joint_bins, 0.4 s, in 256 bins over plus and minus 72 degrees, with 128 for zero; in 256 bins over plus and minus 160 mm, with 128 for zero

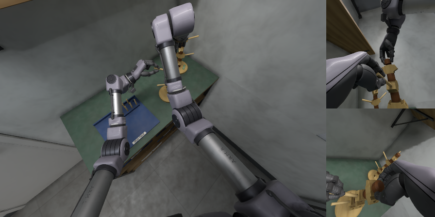R joints 65 -15 67 -24 -97 19, 705 -172 376, 1 0 -100, 95 -31 1, 23, tips 14 28 123, 22 67 125, 5 63 125, -12 43 56, -28 40 50. L joints 46 -9 63 87 -61 -52, 686 -78 306, 12 -92 -38, -45 29 -85, 0, tips 15 -40 124, 21 -57 126, 5 -49 124, -12 -43 56, -28 -40 51. Torso joints 510. Base. Camera 222 -13 753, 43 -9 -90, -21 -98 0

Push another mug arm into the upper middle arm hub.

128 128 128 128 128 128 21 128 128 128 128 128 128 128 128 128 128 128 128 128 128 128 127 128 128 130 130 125 1 128 128 128 128 128 128 128 128 128 128 128 128 128 128 128 128 128 128 128
